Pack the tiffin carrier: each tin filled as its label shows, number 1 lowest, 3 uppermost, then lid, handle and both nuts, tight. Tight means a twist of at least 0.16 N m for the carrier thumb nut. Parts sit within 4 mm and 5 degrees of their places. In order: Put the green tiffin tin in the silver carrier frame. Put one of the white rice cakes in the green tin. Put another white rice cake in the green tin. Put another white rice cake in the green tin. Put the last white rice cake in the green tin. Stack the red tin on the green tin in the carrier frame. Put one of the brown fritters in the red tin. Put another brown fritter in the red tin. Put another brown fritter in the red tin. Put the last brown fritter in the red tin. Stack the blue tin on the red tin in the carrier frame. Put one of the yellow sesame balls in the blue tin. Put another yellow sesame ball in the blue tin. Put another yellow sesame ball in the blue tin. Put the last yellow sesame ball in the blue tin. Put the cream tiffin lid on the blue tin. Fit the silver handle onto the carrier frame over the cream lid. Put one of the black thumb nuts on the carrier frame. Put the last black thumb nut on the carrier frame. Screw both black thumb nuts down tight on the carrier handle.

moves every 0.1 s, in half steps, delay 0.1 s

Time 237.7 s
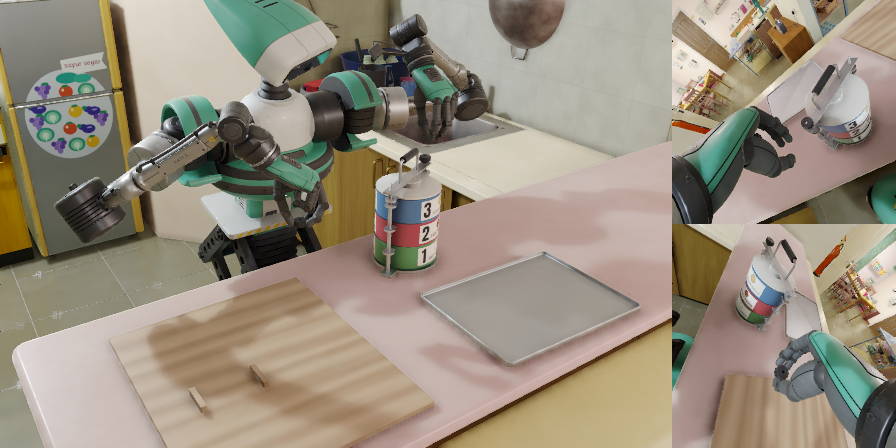C527 R491634521500600500599500517017t515531624i524562625m506564625r490543556l478542551e401630516 L554619589501600500447500585015t515469624i523439625m506438625r490460565l479461559e587621661

R592464548499494498500 Lr500500501l500500501
R592462548500496500500e600468487
R591462547500496500500e595462495
R587464544501494497500
R575470539
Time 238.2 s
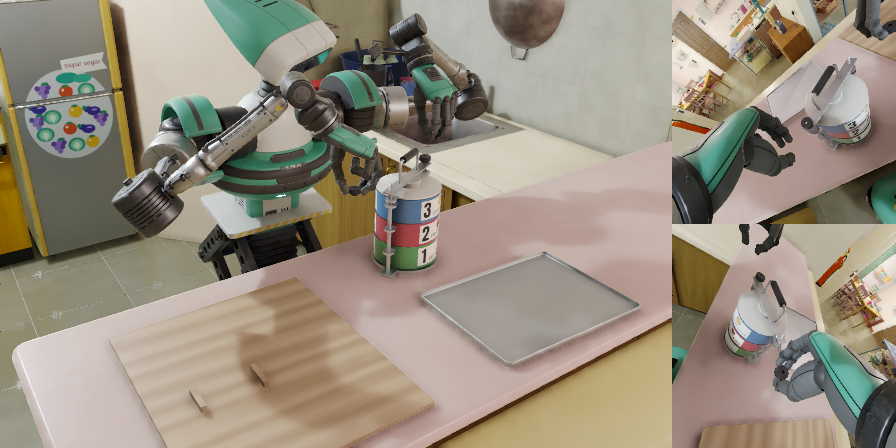C527 R514624533500600500598500522017t515531624i524562625m506564625r490543556l478542551e423624513 L553619589501600500447500585014t515468625i523439626m506439625r490460566l479461560e587620661

R560474531499498498500
R538484520499498498500
R519492510
R509494504 L500500500
R506494503
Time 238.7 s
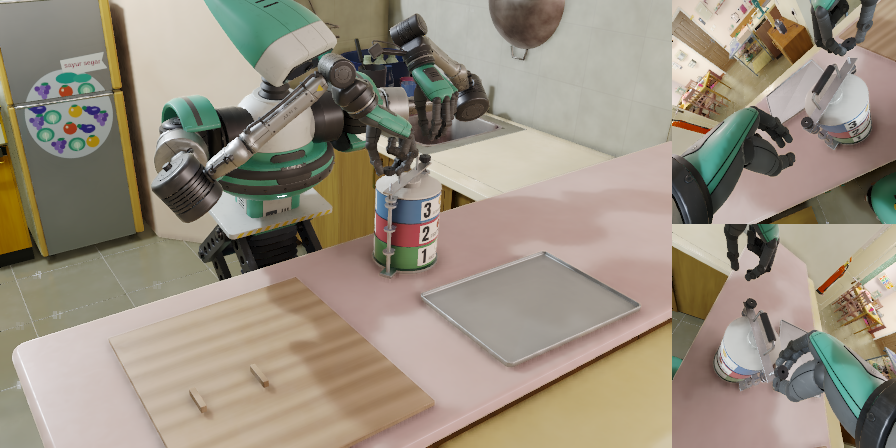C527 R528619540501600500597499524017t515531624i524562625m506564625r490543556l478542551e438618515 L554619589501600500448500585014t515468625i523439626m506439625r490460566l479461560e587621661

R505498502
R503500501
hold
hold
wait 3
R498508501501500502500
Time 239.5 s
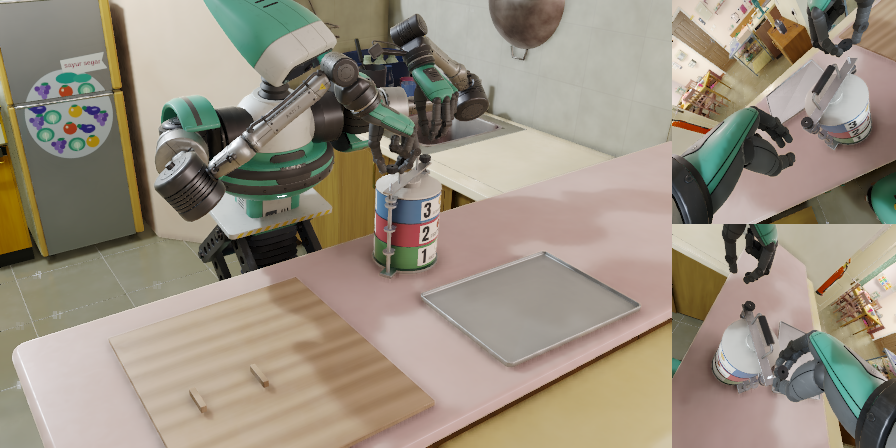C527 R529618540501600500597499524017t515531624i524562625m506564625r490543556l478542551e439618515 L554619589501600500447500585014t515468625i523439626m506439625r490460566l479461560e587621662

R496518502502500504500
R496522500
R497518499
R500512500
R503508501
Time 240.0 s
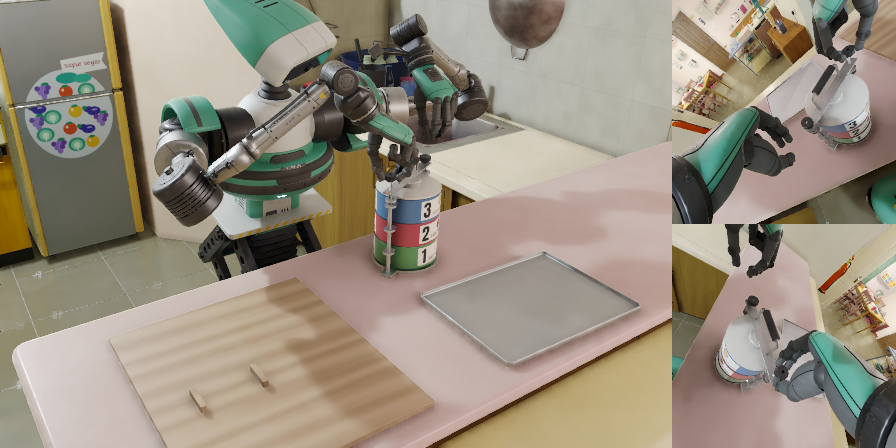C527 R528623540500600501597500524017t515531624i524562625m506564625r490543556l478542551e438620514 L554619589501600500448500585014t515468625i523439626m506439625r490460566l479461560e587621662

R504506500
R502504499
R500504500
R498506501
hold
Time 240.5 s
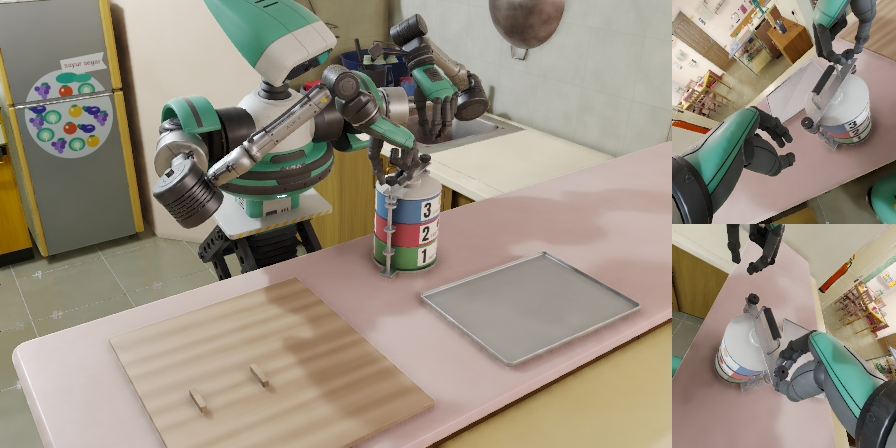C527 R529625540500600501597500524017t515531624i524562625m506564625r490543556l478542551e438621514 L554619589501600500448500585014t515468625i523439626m506439625r490460566l479461560e587621662

hold
Rt502514496
hold
hold
R500502500
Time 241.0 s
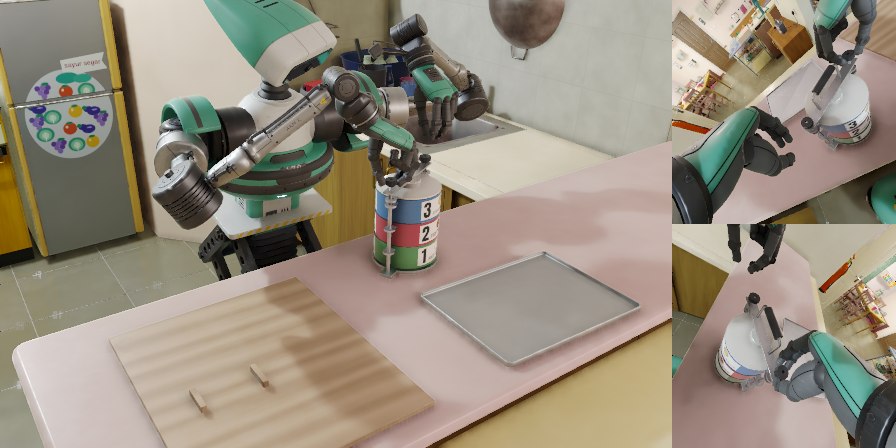C527 R529625540500600501597500524017t515531624i524562625m506564625r490543556l478542551e438622514 L554619589501600500448500585014t515468625i523439626m506439625r490460566l479461560e587621662

R500508500
R498510501
R498508501500506500500
R498506501501538502500
R499502503501572502500
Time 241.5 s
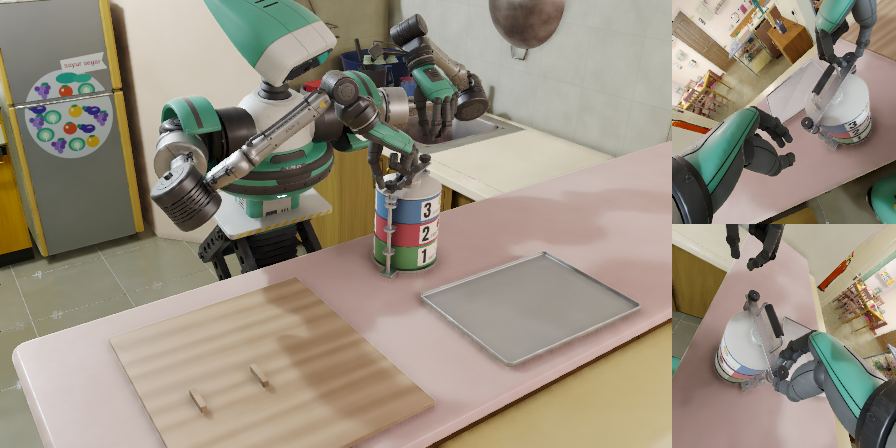C527 R529627540500600501598500519017t515531624i524562625m506564625r490543556l478542551e437623514 L554619589501600500448500585014t515468625i523439626m506439625r490460566l479461560e587621662

R499502503498590501500
R498502501498594501500e510454506
R498502501498596501500
R498502501498590501500
R498502501498556501500
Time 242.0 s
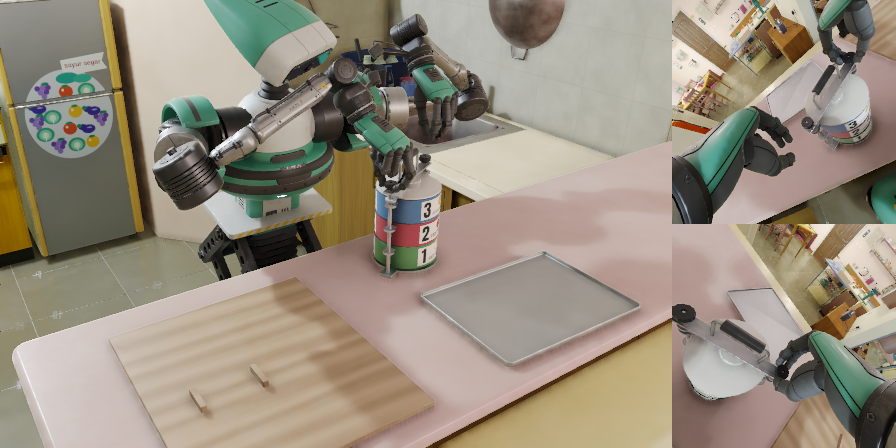C527 R529627541501600502581500441017t515532624i524562625m506565625r490543556l478542551e439613515 L554619589501600500447500585014t515468625i523439626m506439625r490460566l479461560e587621662

hold
R498502501500504500500
hold
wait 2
Rt501506499i499496499m500496499
Rt501500500i500500501m500499500
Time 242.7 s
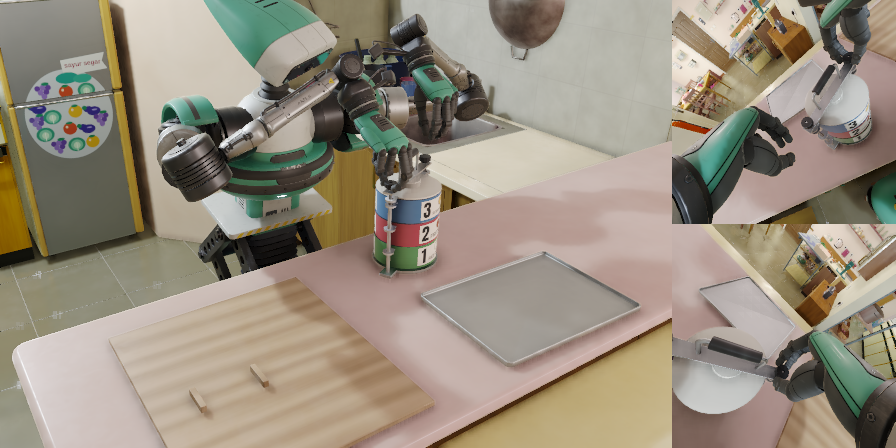C527 R529627541501600501570500429019t515530625i524563626m506565625r490543556l478542551e443610517 L554619589501600500448500585014t515468625i523439626m506439625r490460566l479461560e587621662

Rt500499500i500501500m500501500
Rt500499500i500502500m500502500
R498502501t500498500i500502499m500502500
Rt500497500i500503500m500503500
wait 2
Rt500498500i500501500m500499500r500500503l500500502
Rr500497506l501498505
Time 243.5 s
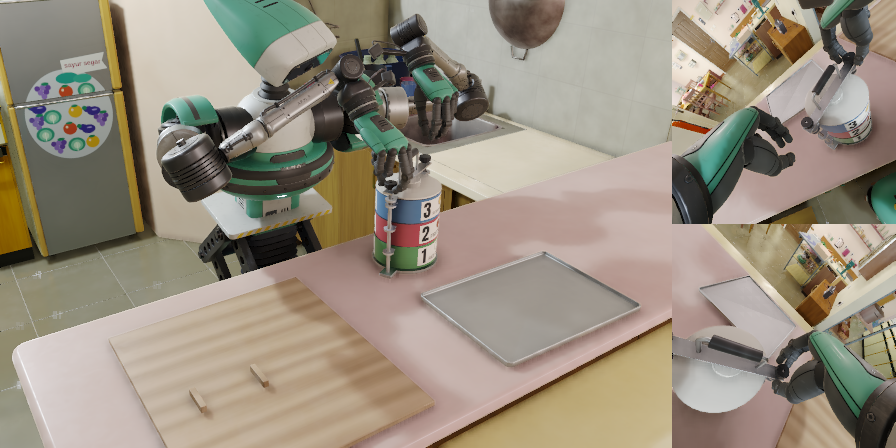C527 R529627541501600501570500429026t515527625i524567626m506569625r490543556l478542551e443610517 L554619589501600500447500585014t515468625i523439626m506439625r490460566l479461560e587621662

R500492500r500499504l501497505 L498500496500494500500
R500482500r500498506l500499504 L496502488500484500500e505490472
R500480500500476500500r500499505l500500503 L494504480498474501500e506482465
R500490500500432500500r500498503l500500502 L492506477500468500500
R497498499502400499500r500500502 L491506475500464500500
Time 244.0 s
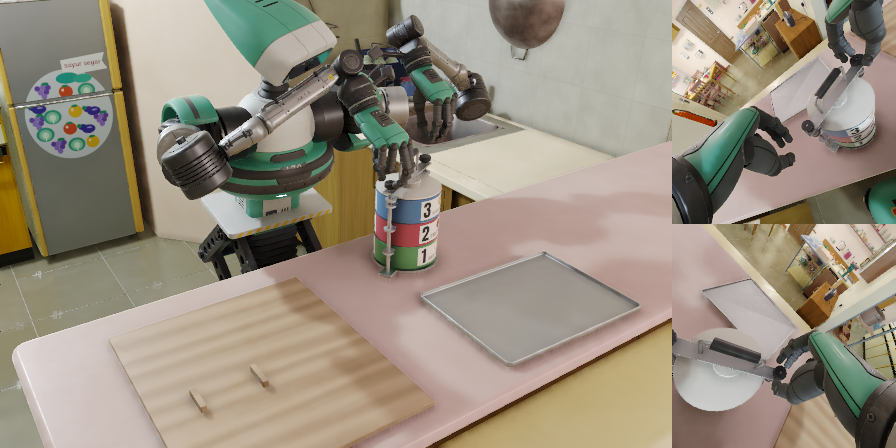C527 R529624541500600501579501439027t515526624i524568625m506568625r490540564l478540557e440612516 L553620586500600500436500577014t515468625i523439626m506439625r490460566l479461560e588617655

R496500497501390497500l500500501e466546487 L490504473500462500500
R499498498500388496500l501500501 L493504474500462500500
R501498502500388496500 L494506476499464498500
R503496501501414497500 L495508478499464498500
R503486496500458500500l500499501 L495506478500464500500
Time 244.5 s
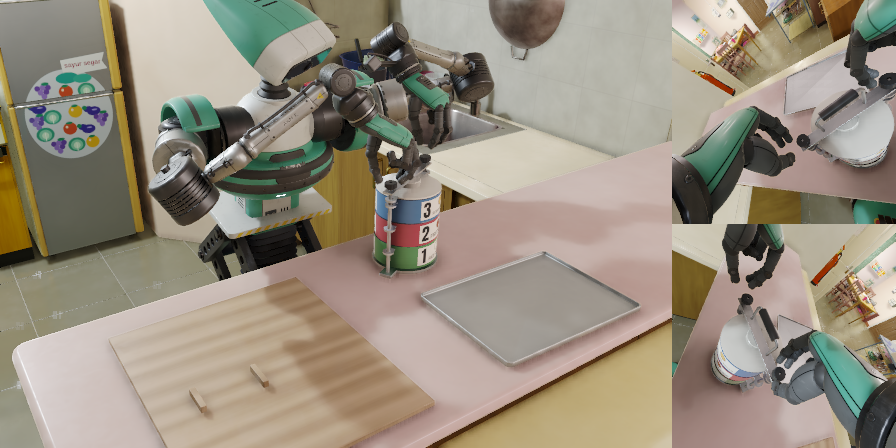C527 R529624541500600501597499525027t515526624i524568625m506568625r490540566l479540559e438621514 L551621580500600500416500554014t515468625i523439626m506439625r490460566l479461560e586604650

R501484497498488501500 L494504480500468500500
L493504483500474500500
L496504488500482500500e486470487
L498502492500490500500e489478497
Le494488501
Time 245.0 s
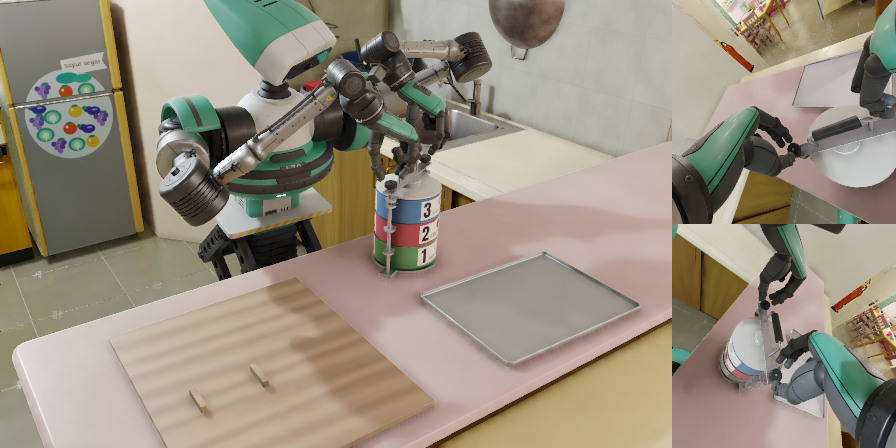C527 R529622540500600500590500543027t515526624i524568625m506568625r490540566l478539560e441621515 L549623575500600501404500528014t515468625i523439626m506439625r490460566l479461560e581590644

L500500500498498501500
R500498500
L498500501
hold
hold
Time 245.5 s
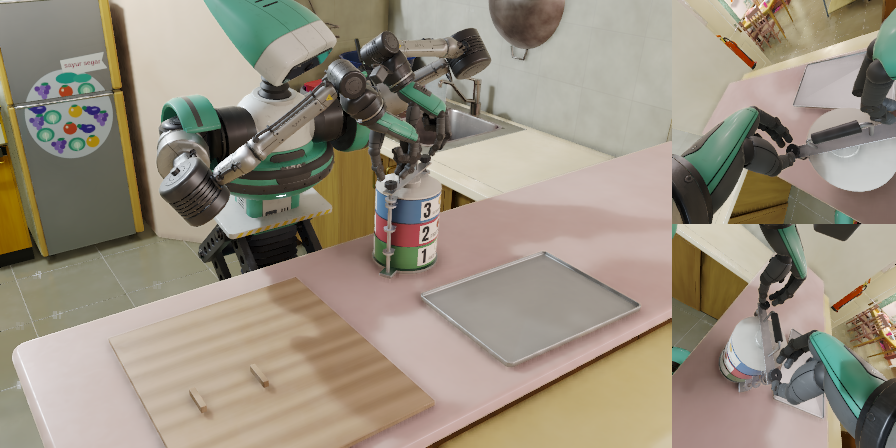C527 R529622540500600500590500543027t515526624i524568625m506568625r490540566l478539560e441621515 L549623575500600500404500527014t515468625i523439626m506439625r490460566l479461560e581589644

hold
Rt500506500i500495500m500496500
hold
Ri500495500m500495500
Rm500499500
Rt501507498i499496499m500497499r500500499l501501499
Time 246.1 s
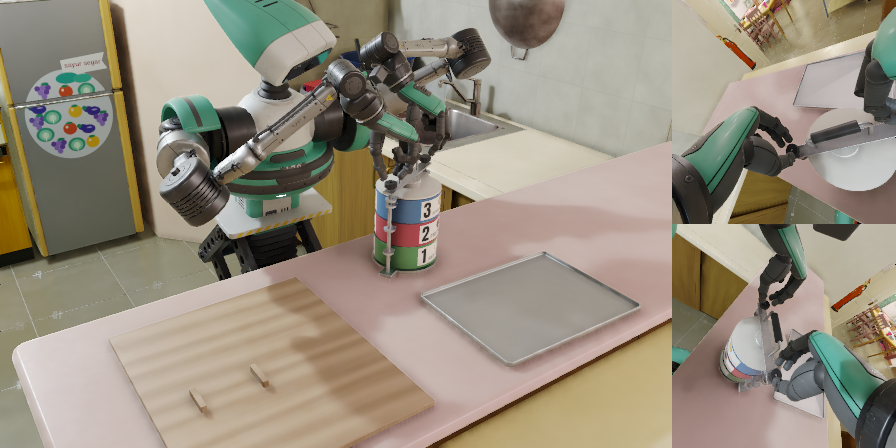C527 R529622540500600500590500543017t515531625i524563626m506563625r490540566l478539560e441621515 L549623575500600500404500527014t515468625i523439626m506439625r490460566l479461560e581590644

Rt500502500i500498500m500499500r500500501l501500500
R500508500t500499500i499500500 L500508500
R498522501t500497501i500501501r500500501l500500501 L500522500e497496506
R497524499498526501500i500501500 L500524500502526499500e502506529
R498514501498568501500 L498518501503570501500e514542560
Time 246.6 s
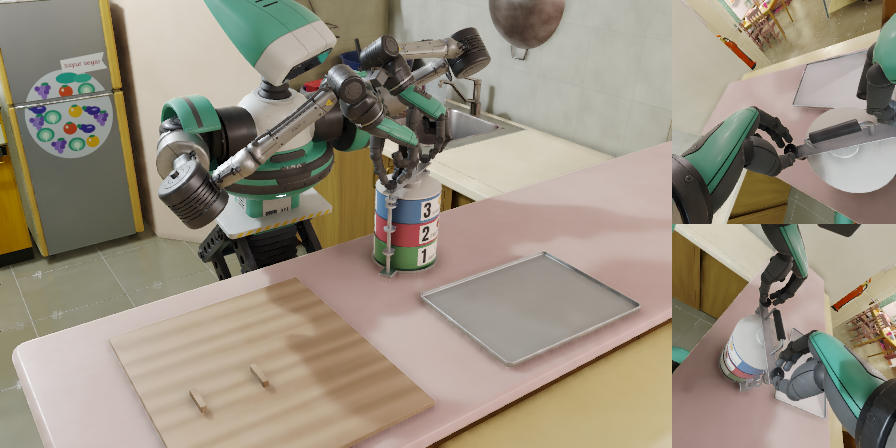C527 R529624540500600500591500541014t515533624i523561626m506562625r490540566l479539560e440622515 L550625574500600500404500529014t515468625i523439626m506440624r490460566l479461560e580589645

R498512501499600503500m500499500 L496518502504600503500
R500510500501610502500 L498518501504612503500
R502510499500612500500m500497500 L498518501504614503500
R500510500498612501500t502498501 L498518501504614503500
R500502500498588501500m500497500 L498510501501588502500
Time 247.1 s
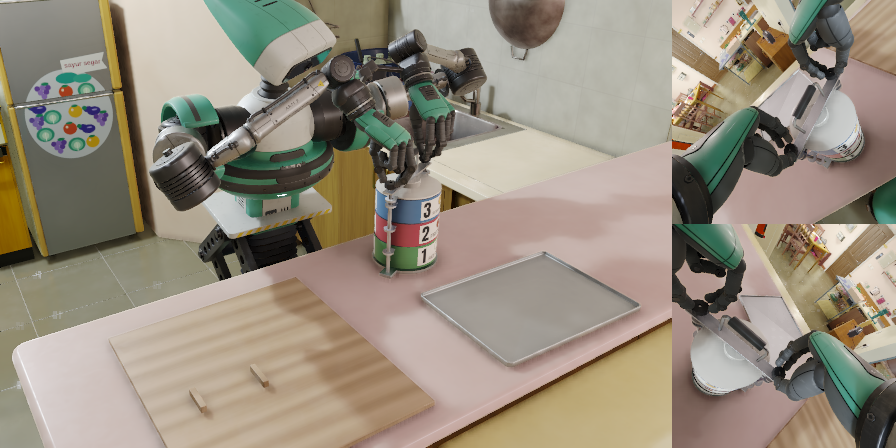C527 R529624540501600500588500452015t514533624i524562626m506563626r490540566l479539560e438614515 L549625574501600500465500594014t516468625i523439626m506440623r490460566l479461560e584605663

R500488500499546503500m500496500e521462514 L499496503499544503500t498500500m501498503
R497482499501490502500m500496499e483468502 L498490501501488502500t498500499m501497503
R497486499500434500500m500496499e457504487 L497490499500434500500m501496503
R496494500502400499500t500501500m500498499e456538481 L495494498499400498500m500499501
R496498497502388499500m500501500 L496496497499390498500t501500500m500501499e494422438
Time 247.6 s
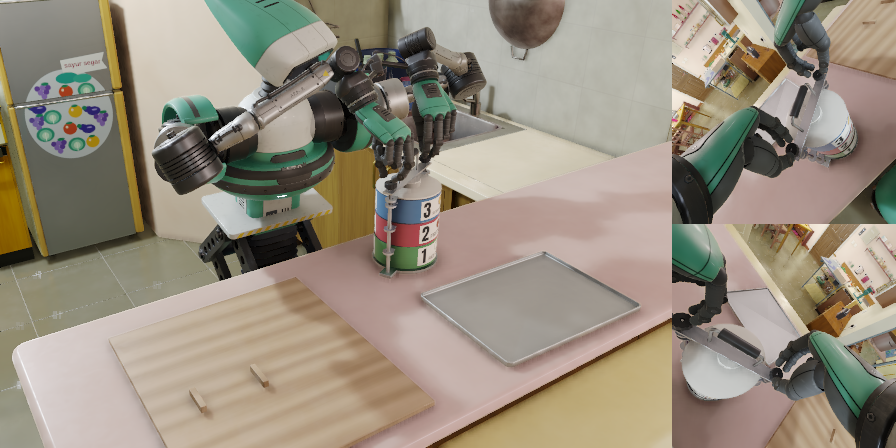C527 R529622541499600500593501464014t516531625i524562625m506559625r490540566l479539560e437609516 L549623575500600500454500589015t514468624i523439626m507437627r490460566l479461560e584604662

R500500496502388499500m500502500 L501498497499388498500
R503500496502388499500 L504498498499386498500e477414415
R503506501501412497500t499500499 L502504499499412498500
R501522502501456497500 L500518500499456498500
R499524503500514500500 L499524503502512499500
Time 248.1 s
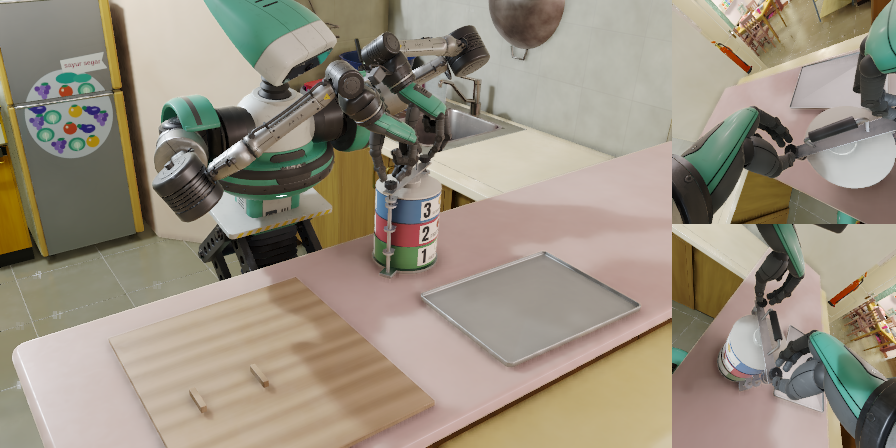C527 R529623540500600500591500542014t515532625i524562625m506561625r490540566l479539560e438618515 L549624574500600500404500529014t515468624i523439626m507439625r490460566l479461560e580588647

R498516501499568503500m500501501 L499518503503568501500
R497516499499602503500 L497518504504602503500m499500502
R497514499501612502500t501503499i500498499m500501501r500500499l500500499 L499518503504614503500m500498503
R499514498501614502500t501508498i499496499m500499501r500500497l500500498 L498518501503614501500t498499500i500501499m500497502r500500499l500500499
R499514498499614503500t502513496i499494498m500495499l501500497e537444519 L499518503503614501500r500500498l500500498
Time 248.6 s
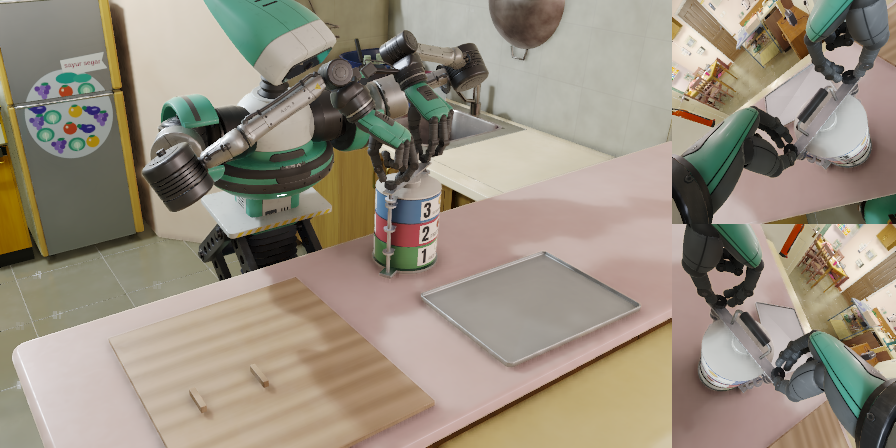C527 R529624540501600500596499472013t515533624i524561625m506562623r490540566l479539560e435614514 L549625574500600500447501585013t518467624i523439626m506441623r490460566l479461560e584601659

R500506500499590503500r500500497e541450521 L501510502503590501500r500500497
R500492500499546503500i499495499r500500497l501501497 L501494502501546502500l501499498
R499484498501488502500r500500497 L502488499501488502500
R496486497503434501500t501504499m500499500r500500497l500500498 L499490498500434500500r500499499
R496494497502402499500t499488504i501506501m500504503r500499503l500500502 L495492498499402498500t500502501i500499501m500501501r500500502l500500502e500442453
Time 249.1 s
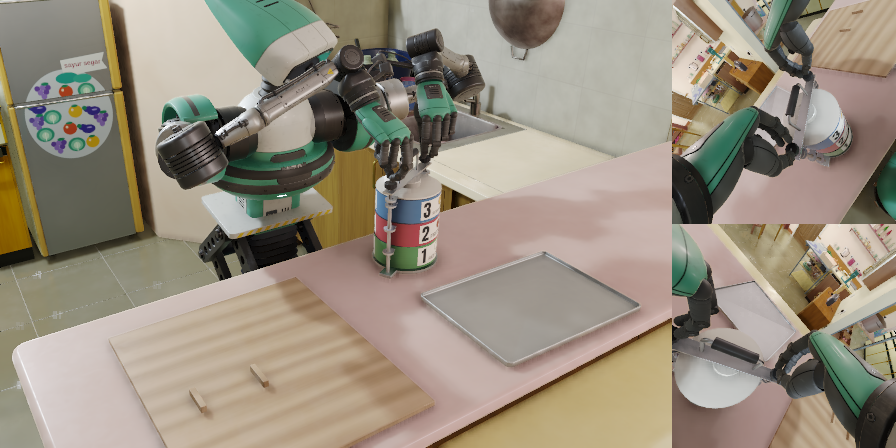C527 R529622541499600500579501439000t516544620i522556624m506557622r490540561l479540555e441605518 L550624575500600501480499598013t515466624i523439625m506437625r490460563l479460557e584610667

R496498497501390497500 L496494497497390499500e492422438
R499500498502388499500l500500502 L501496497499388498500
R502500499502388499500r500500502l500500502 L502498499499388498500r500500501l500501501e476414413
R504508498501414497500 L502508499498412496500r500500501
R502522499501458497500r500501501 L500520500501456497500
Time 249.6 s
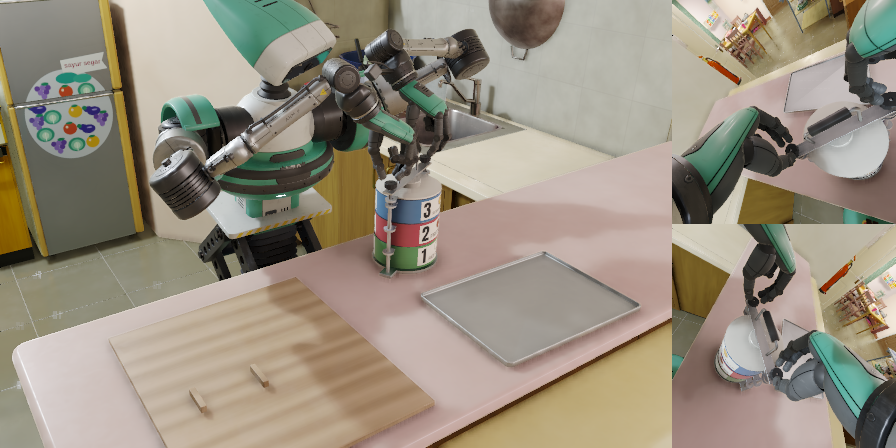C527 R529622540500600500594500533014t515532624i523562625m506561625r490539565l479540558e437617515 L549623574499600500407500537015t515468625i523438626m506438626r490460566l479461559e581591650

R498524501500514500500r500501501l500499501 L499524503502514499500
R496516502499568503500 L499516503503568501500
R498516501497600504500 L499514503503600501500t499499499
R500516500499612503500m500500502e488452502 L501514502503612501500
R499516498499614503500 L502514499503614501500i500501499
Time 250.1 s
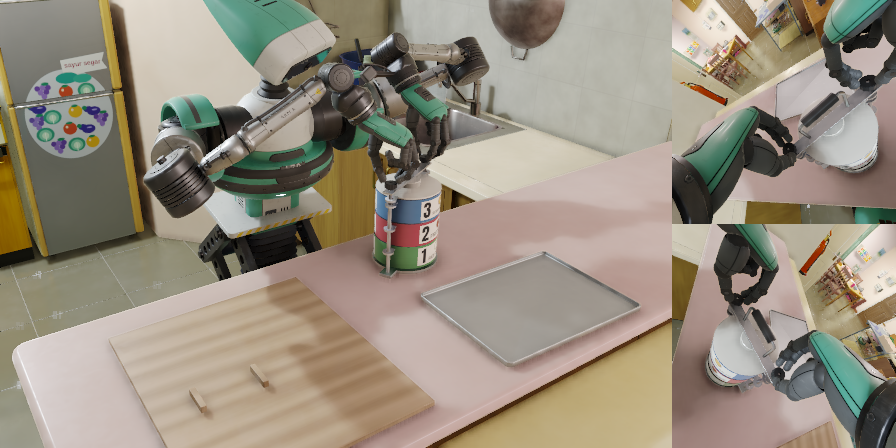C527 R529624541501600500598499482015t515532624i523562625m506562624r490540566l478539559e435613514 L549625575500600500438500578016t517469624i524438626m506438625r490460566l479461560e584601660

R498516496500614504500 L502514499503616501500t497499500
R499508498499588503500 L503504501501590502500t497498500
R500494500501546502500m500500503 L503488501499546503500t497497500i500501500
R497488499501490502500 L502482499500490500500m500502500
R497490499501434502500 L499488498499434498500t497497500e500464475
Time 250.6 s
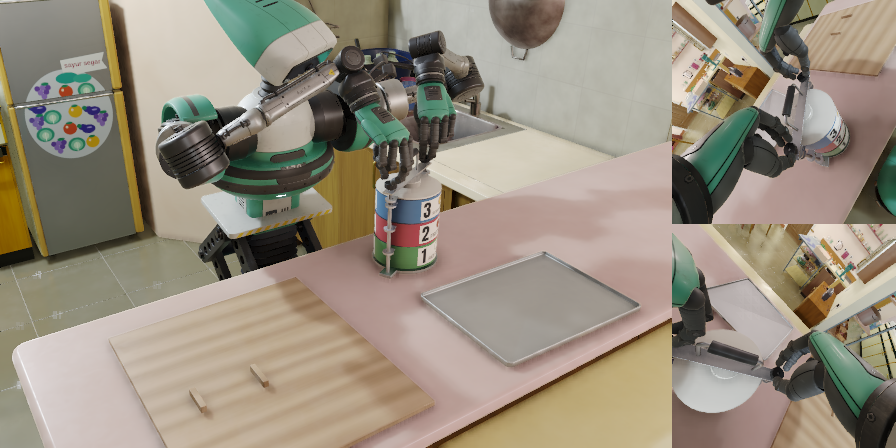C527 R529623541500600500572500430015t515532624i523562625m506562626r490540566l478539559e442605518 L550624575500600500492500600015t515468624i524438625m506438626r490460566l479461560e584611668

R497494499502400499500m500499499 L496494497499400498500t501500500e500442453
R496498497502390499500 L496496497497390499500t501501500e495426439
R498500496502390499500e498558492 L499498498497388499500m500499500
R503498496501390497500 L502498499499388498500t501501500e474412414
R504500498501412497500 L502498499501412497500
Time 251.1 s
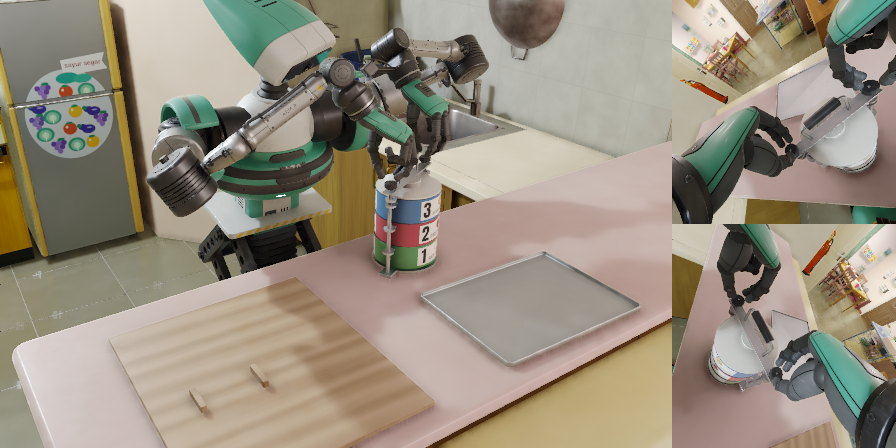C527 R529622540499600500597501525015t515532624i523562625m506561626r490540566l478539559e438618515 L549623574499600500411499545014t515468624i524439625m506438625r490460566l479461560e581591651

R500500500501456497500 L500498500501456497500
hold
hold
R501500502
hold
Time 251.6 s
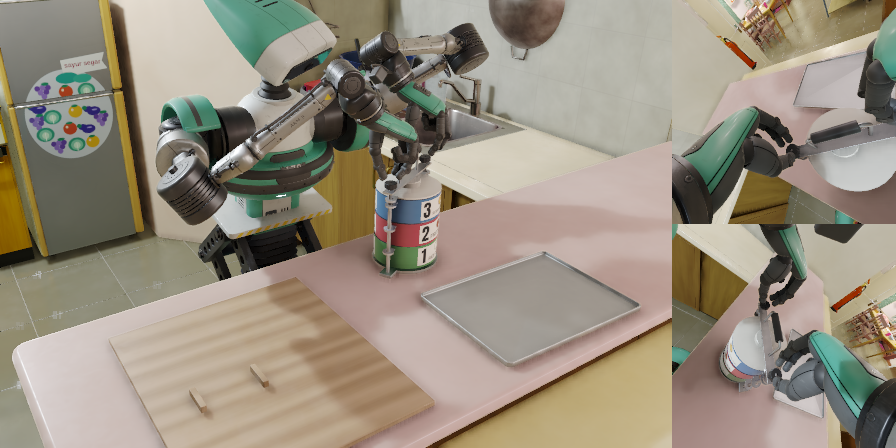C527 R529622540501600500590499543015t515532624i523562625m506561626r490540566l478539559e440620515 L549623575500600500404500527014t515468624i524439625m506438625r490460566l479461560e579587646

hold
hold
hold
hold
hold
R498502501
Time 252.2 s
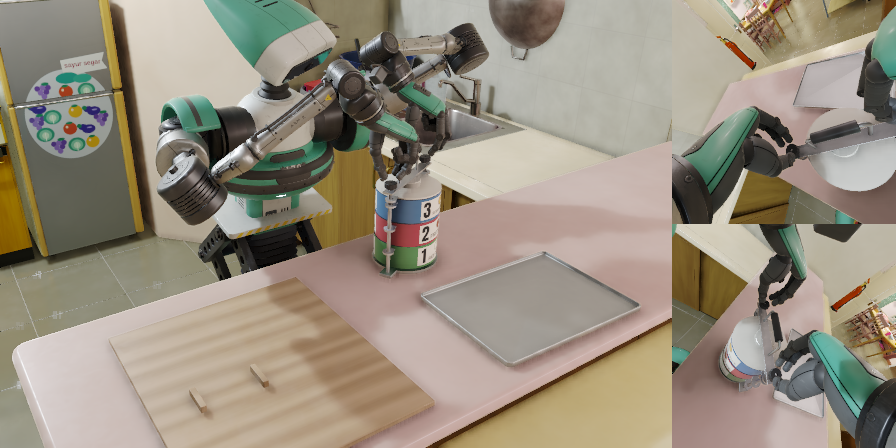C527 R529622540500600500590500543015t515532624i523562625m506561626r490540566l478539559e440620515 L549623574500600500404500527014t515468624i524439625m506438625r490460566l479461560e579587646

hold
L498500501
hold
hold
R500512500 L500514500
R498524501499508503500 L500528500500508500500
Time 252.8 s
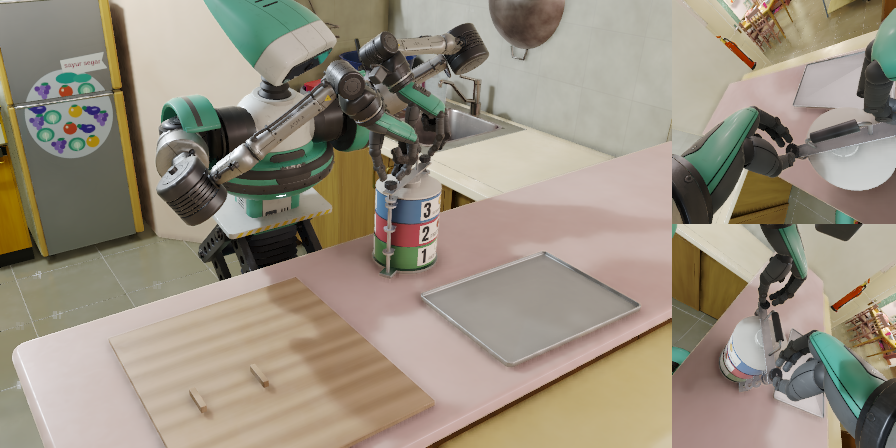C527 R529622540501600500590499543015t515532624i523562625m506561626r490540566l478539559e440621515 L549623575500600500404500527014t515468624i524439625m506438625r490460566l479461560e579587646

R498520501499546503500 L501522502500546500500
R497516499499586503500 L498518501504588503500m500500501
R497516499499608503500 L498518501504608503500e520584592
R498516496499612503500m500500502 L498518501504612503500t498500500e509584588
R498516496500612504500 L498518501504614503500e501580574
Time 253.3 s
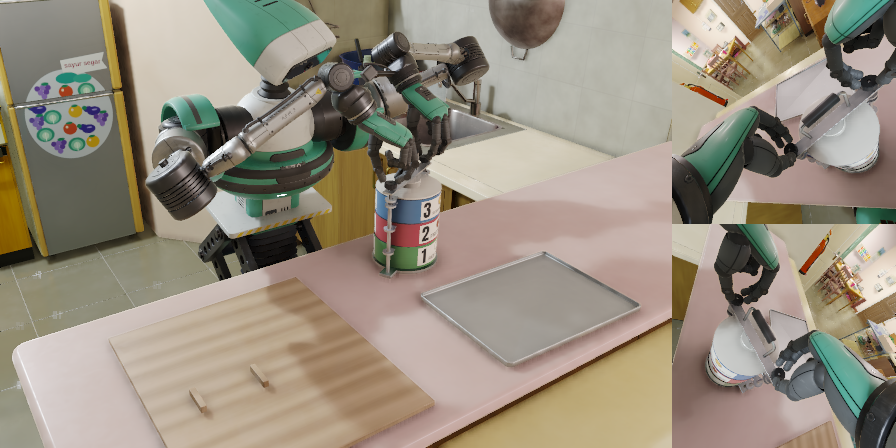C527 R529624541501600499598499481015t515532624i523562625m506562624r490540566l478539559e436613515 L550625575501600500438501579014t517468624i524439625m506440622r490460566l479461560e583602662

R499514498501606502500 L498514501503606501500e498564556
R498500501499568503500 L498502501501568502500m501499503
R498488501500518504500m501502503 L500490500501518502500t497499500i500499500
R497488499502458504500 L498490501501460502500m501498504
R497492499503414501500 L497492499498414501500t499500500m500497503
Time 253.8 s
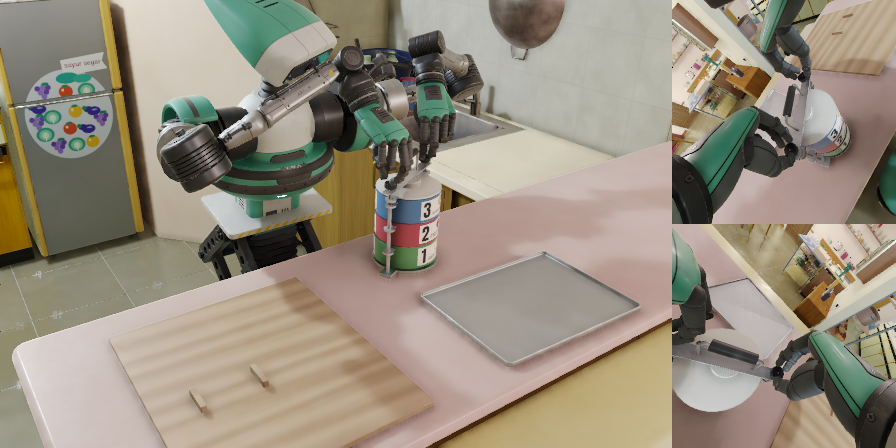C527 R529623541499600499571500430015t515532624i523562625m506562626r490540566l478539559e442606518 L550624575501600500492500600014t515468624i524439625m506440624r490460566l479461560e583609668

R496496497502394499500m500499499 L496494497497392499500t501500500m500499500
R498498496504388498500e478548489 L499496498499388498500i500501500e489416429
R501500497504388498500 L501498497499388498500
R502502499501396497500 L502500499499394498500t501500500
R503514501501434497500 L500514500499434498500
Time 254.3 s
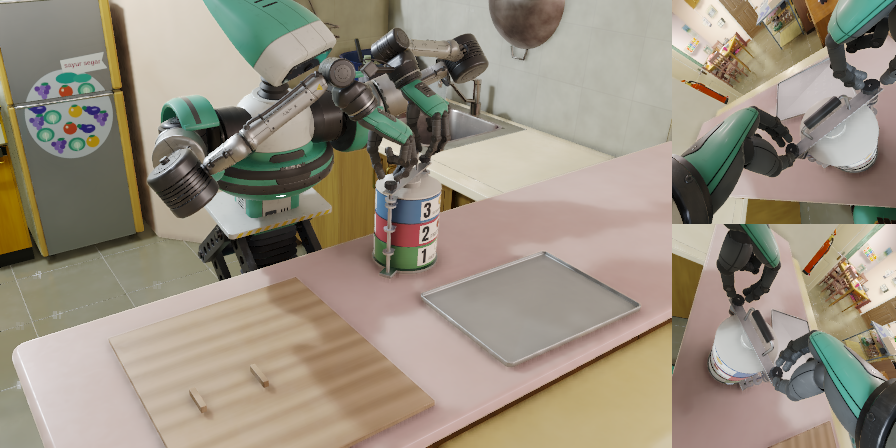C527 R528622540499600500597501524015t515532624i523562625m507561626r490540566l478539559e439619515 L549623575499600500411500546015t514468624i524439625m507438626r490460566l479461560e580589649

R501524502502482499500 L500526500501482497500
R499520503500542500500 L499520503502542499500e512528535
R498516501499588503500 L497518504504588503500m500500501e522564575
R497514499500608504500m500502502 L497518504504610503500e520588589
R499516498500614504500 L498518501505614502500e513590584
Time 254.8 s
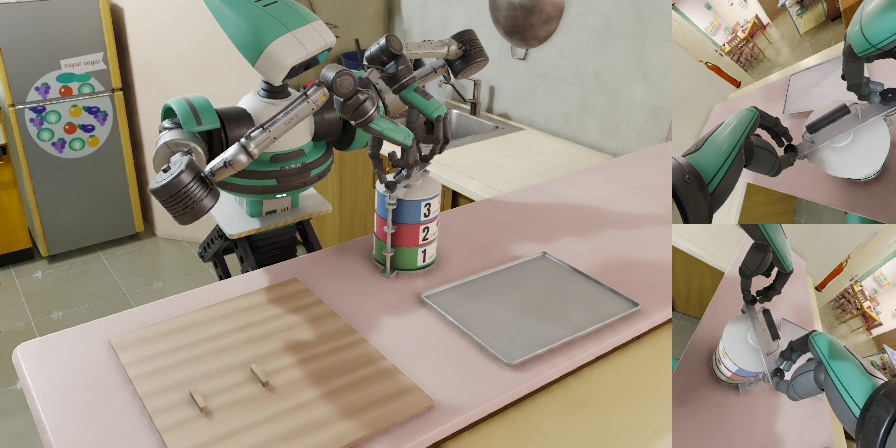C527 R529624541501600500600499502015t515532624i523562625m507561624r490540566l478539559e436616514 L549625575500600499423501564014t517467624i524439625m506439623r490460566l479461560e583598658

R499516498499614503500m499501502 L498518501505614502500t497501500e503580573
R497512499499606503500m499501503 L499516503503606501500
R497498499499568503500 L499502503501568502500m500500503
R500486500499520503500m500502504 L501490502501520502500t497500500
R499488498500460500500 L500490500501462502500t497500500m500499503
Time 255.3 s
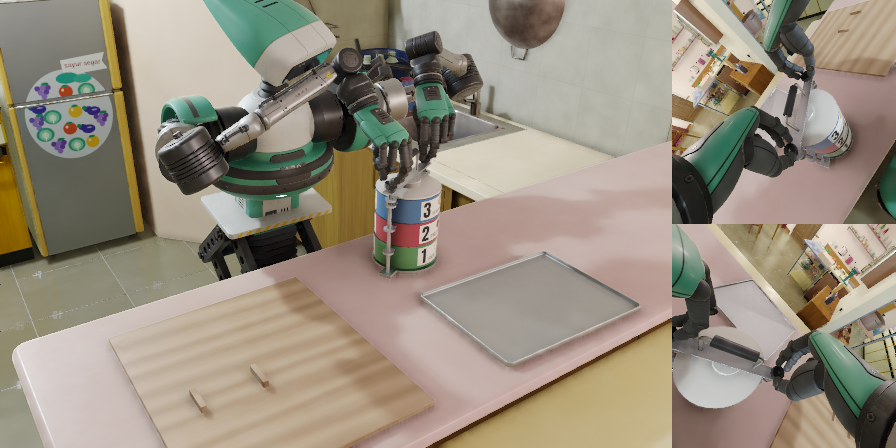C527 R529623541500600500572500430015t515532624i523562625m506561625r490540566l478539559e442606517 L549624575501600500491500600014t516468624i524439625m506439624r490460566l479461560e583610668

R497492499502414499500m501500500 L497492499500414500500t500500501m500498502
R496498497502394499500m501499498 L495494498499392498500t501500500m500499500e497430445
R498498496502390499500 L498496496498388496500
R501498497502388499500 L501498497498388496500
R502502499502396499500 L502502499499396498500e474422418
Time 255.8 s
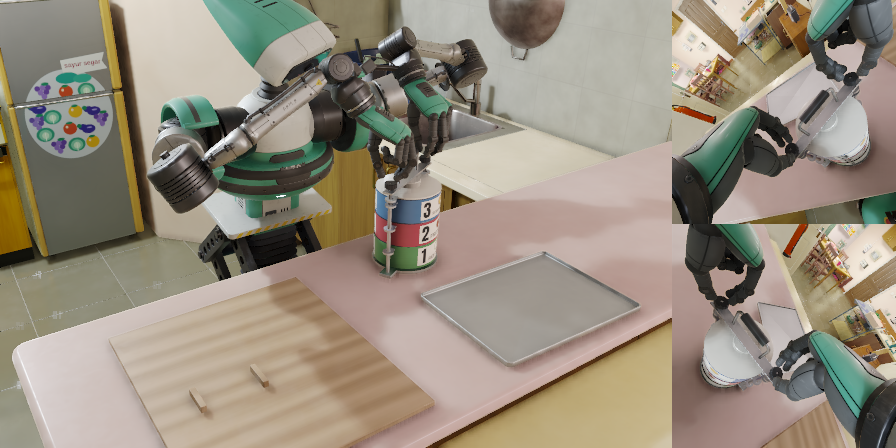C527 R528622540499600499600501504015t515532624i523562625m507562625r490540566l478539559e438618515 L549623575500600500422500562014t515468624i524439625m506438626r490460566l479461560e582593653

R502516499502434499500 L502514499499434498500
R500526500502484499500 L500524500499484498500
R499520503500542500500 L499520503500542500500
R498516501499588503500 L499514503504588503500
R499514498499608503500m500501502 L501514502505608502500
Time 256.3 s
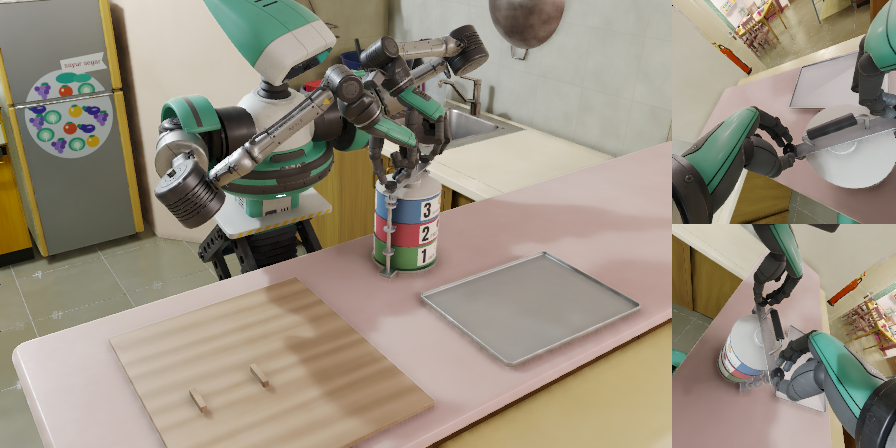C527 R529624541500600500598499522015t515532624i523562625m507562623r490540566l478539559e437619514 L549625575500600499412501547015t516468624i524438625m506438625r490460566l479461560e582594654

R499514498499614503500 L500516500503614501500
R499514498499614503500m499500503e523442513 L500514500503616501500
R499512498499606503500 L501512502501608502500m500501501
R499500498499568503500 L503498501501568502500
R500488500499520503500m500501503 L502486499500518500500t498498501
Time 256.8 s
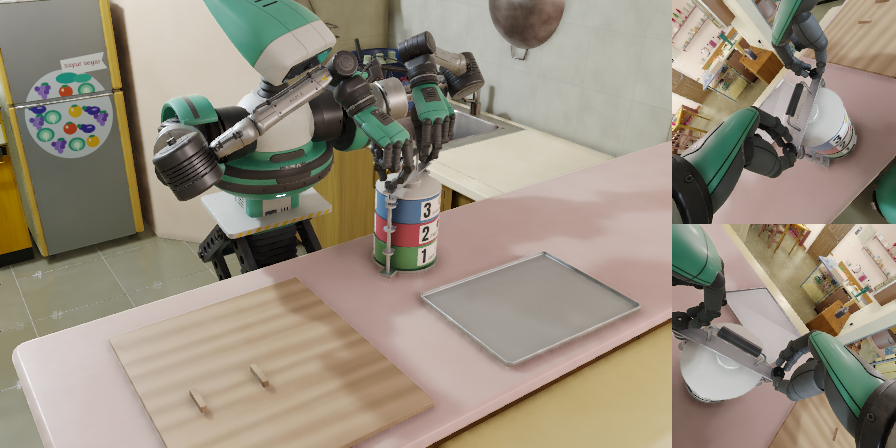C527 R529624541501600500578499437015t515532624i523562625m506561624r490540566l478539559e440608517 L549625575500600500483500599016t516469624i524438626m506438625r490460566l479461560e583609668

R497488499501460502500m500501503 L499486498500460500500e499474489
R497490499502414499500m501500500 L497490499497414499500t499499500e497450470
R496496497502394499500 L496494500496394497500e495432448
R498498496502390499500m500499498 L499498498499388498500t501501499
R501500497501410497500m500500499 L501498497499408498500
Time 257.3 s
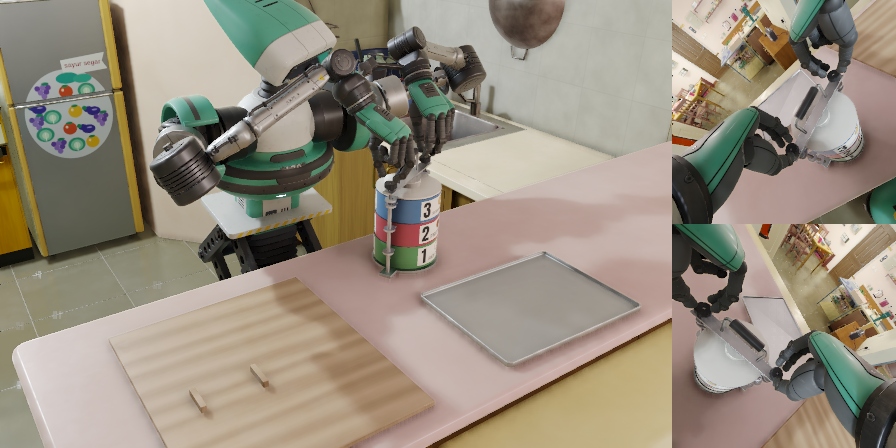C527 R528622541499600500599501484015t515532624i523562625m507562626r490540566l478539559e437615515 L549623575500600500436500577013t514467625i524439625m506439626r490460566l479461560e582597658

R501500497501454497500 L501500497499454498500
L501500502500488500500
hold
R501500502500500500500
L499500498
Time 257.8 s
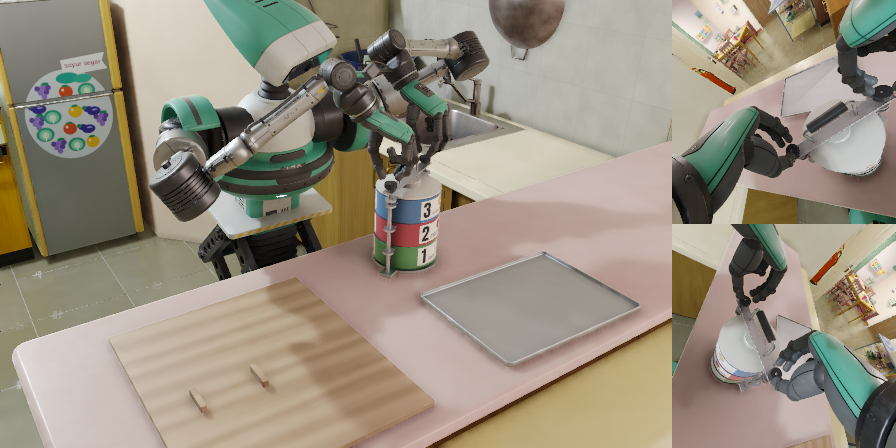C527 R529622540500600500599500514015t515532624i523562625m506562626r490540566l478539559e437618514 L549623575500600500416500554014t515468624i524439625m506439626r490460566l479461560e581593653

hold
R500500500
hold
hold
R500500500500476500500 L500498500500476500500
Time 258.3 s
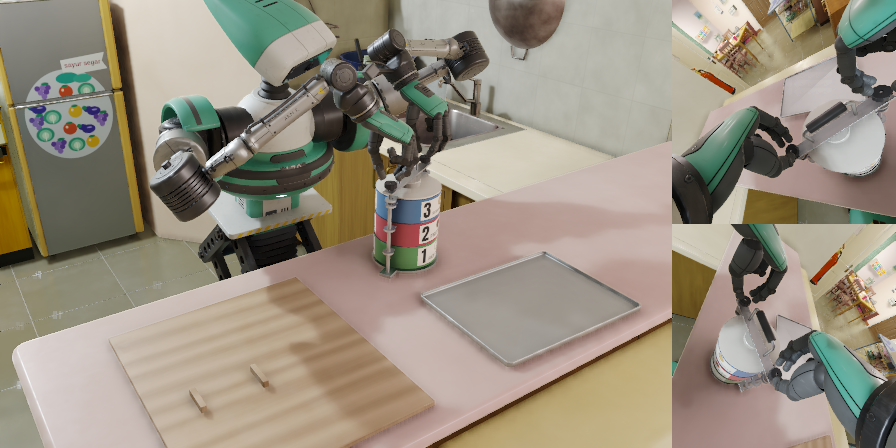C527 R529622540500600500599500515015t515532624i523562625m506562626r490540566l478539559e437618514 L549623575500600500416500554014t515468624i524439625m506439626r490460566l479461560e581593653

R500500500500446500500 L500500500500446500500
R499510498502450499500 L498510496499450498500
R498524496 L499522494
R500522500500528500500 L501522497500526500500
R499514503498576501500 L498518501502576504500m500498501e521554564
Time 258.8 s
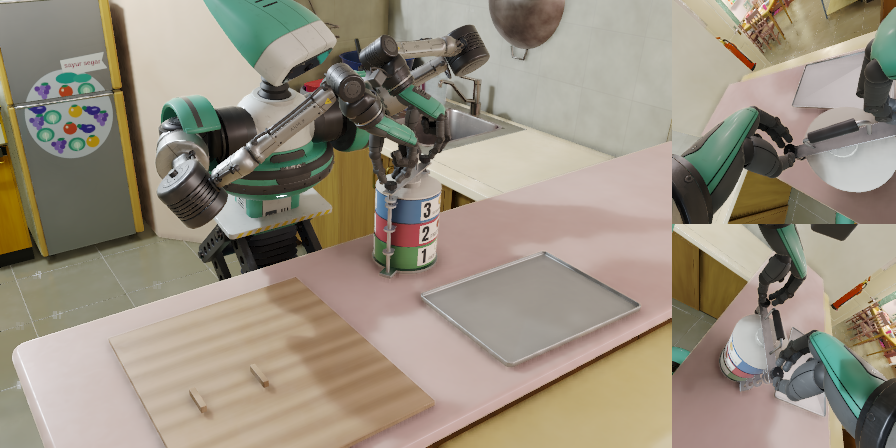C527 R529624540501600500592499540015t515532624i523562625m506561624r490540566l478539559e439621515 L550625574501600499405501530014t515468624i524439625m506440624r490460566l479461560e581590647

R498514501499604503500 L498516501504606503500m501497502e520578589
R499514498499612503500m500501502 L498516501503614501500e513588588
R498514496499614503500 L498516501503614501500t498500501m501496504e506586579
R499512498501612502500 L500516500503614501500e500572564
R499502498501582502500m500501503 L500504500501582502500t497499500m501495504e498542538
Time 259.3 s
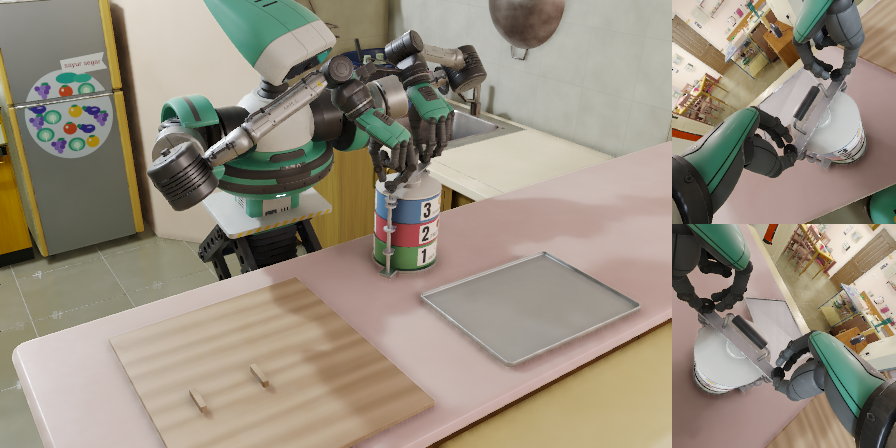C527 R529624541501600499591499458015t515532624i523562625m506562624r490540566l478539559e438612515 L549625574501600500459500591014t517468624i524439625m506441623r490460566l479461560e583605664

R500488500e516466512 L503492501501536502500t497499500m501494505
R499486498501478502500e478482498 L502488499500478500500
R498490496502426499500e456514485 L499490498498424501500m500495503
R496496497502398499500m500499499e457544480 L495494498497396499500t501500500m499501499
R496496497502388499500 L496496497499390498500m499503498
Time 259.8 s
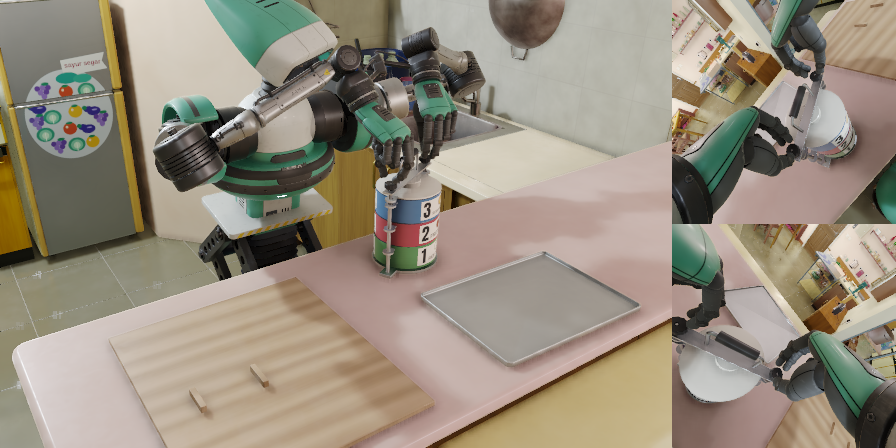C527 R529622541499600500586500449016t515532624i523562625m506563627r490540566l478539559e438607516 L550623575499600500468499595016t514468625i524439625m507435628r490460566l479461560e583606666

R501498497502388499500 L501498497499388498500
R504500498502390499500 L504498498499390498500e474416414
R502512499501422497500 L502510499499422498500
R500524500501468497500 L500522500501466497500
R499524503500526500500 L499522503502524499500
